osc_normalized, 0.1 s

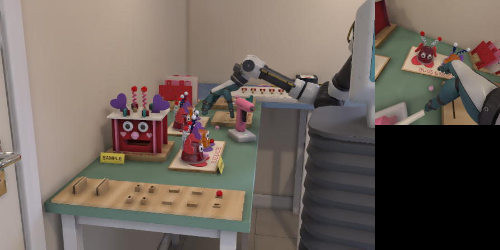R 532 -377 65, 2 26 -97, 100 -8 0, 96, tips 15 -12 123, 21 103 125, 4 106 125, -12 107 122, -28 105 102. Base. Camera 84 1068 434, 36 -90 -27, -93 -37 0

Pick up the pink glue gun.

[-0.010, 0.005, 0.004, 0.038, 0.001, 0.014, -1.00, 0.000, 0.000, 0.000, 0.000, 0.000, 0.000, 0.000, 0.000, 0.000, 0.000, 0.000, 0.000, 0.000, 0.000, 0.000, 0.000, 0.000, 0.000]
